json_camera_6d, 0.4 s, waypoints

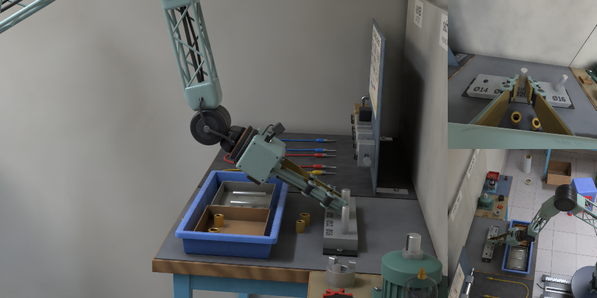R 258 121 1713, 85 53 0, -16 25 -96, 19. Camera 609, 1 -97 -25
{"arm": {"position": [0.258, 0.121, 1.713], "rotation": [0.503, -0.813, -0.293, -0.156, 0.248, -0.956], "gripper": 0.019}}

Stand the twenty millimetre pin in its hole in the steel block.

{"arm": {"position": [0.257, 0.123, 1.714], "rotation": [0.502, -0.814, -0.293, -0.156, 0.248, -0.956], "gripper": 0.029}}
